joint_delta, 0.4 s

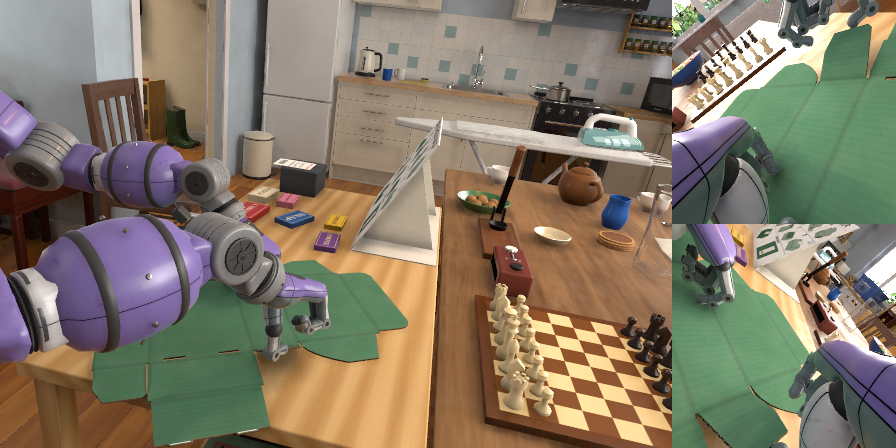R joints 68 30 -45 76 42 -48 -5, 645 -154 819, 18 -7 -98, 83 54 12, 29, tips 14 16 107, 16 77 107, 6 43 75, -10 40 66. L joints 65 13 -37 67 36 -58 -8, 617 52 779, 1 1 -100, -83 56 0, 29, tips 15 -17 107, 16 -77 107, 6 -44 74, -10 -40 66. Torso joints 436. Base. Camera 472 -699 1230, 33 87 -36, 94 -32 11

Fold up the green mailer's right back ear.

R510443506515468471566499t506501499i500500500m500500500r500500500 L499496498487501510495501t503501500i499497501m500500500r500500500 B500500500
